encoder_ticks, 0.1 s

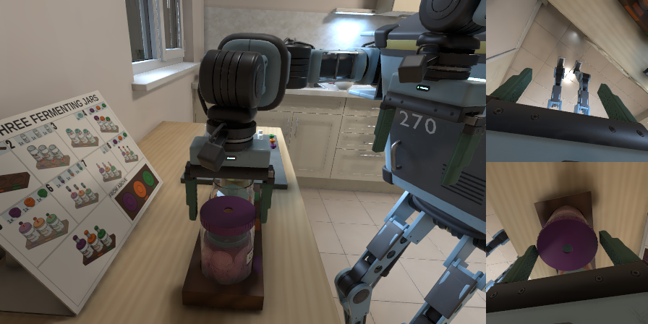R joints 112 -3 -89 48 89 -90 -17, 601 19 143, 0 1 -100, 93 -37 0, 102. L joints 132 35 -90 129 -71 89 -86, 336 107 245, 0 0 -100, 0 -100 0, 110. Torso joints 438. Base. Camera 725 355 396, -36 -84 -41, -93 37 5
3326,2012,1037,2596,3057,1024,1859,102,3553,2441,1026,3513,1242,3056,1068,110,438,0,0,2048

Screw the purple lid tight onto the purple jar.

3326,2014,1037,2601,3054,1025,1863,102,3553,2441,1026,3513,1241,3056,1068,110,438,0,0,2048
